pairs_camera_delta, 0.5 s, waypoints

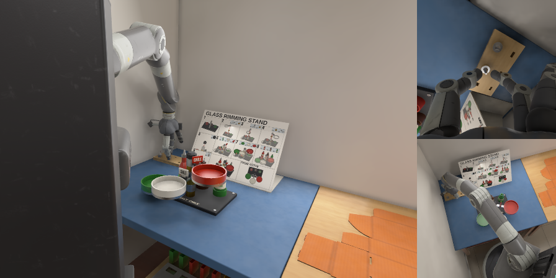R -194 62 1286, -4 93 35, 14 -35 93, 17, tips 0 -21 176, 30 122 159, 0 19 178, -30 125 157. Base. Camera 499, 5 -96 -29

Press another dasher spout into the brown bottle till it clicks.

position x=+0 y=+7 z=+2 rotation rx=+0.1 ry=+0.0 rz=+0.0 grip=-17 thumb thumb_x=+0 thumb_y=+9 thumb_z=+0 index index_x=+0 index_y=+2 index_z=-2 middle middle_x=+0 middle_y=-9 middle_z=+0 ring ring_x=+0 ring_y=+0 ring_z=+0 | base forward=+0 left=+0 turn_left=+0.0
